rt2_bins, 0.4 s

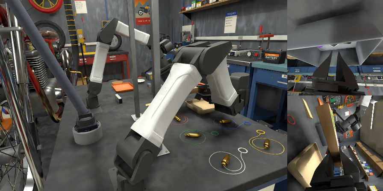R 480 -20 110, 3 100 1, -1 -1 100, 22. L 494 279 73, 46 -15 -88, 44 89 8, 17. Camera -23 -605 347, 36 87 -33, 91 -40 -6

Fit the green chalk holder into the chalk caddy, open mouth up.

0 128 128 128 128 128 128 215 131 146 116 128 128 151 196
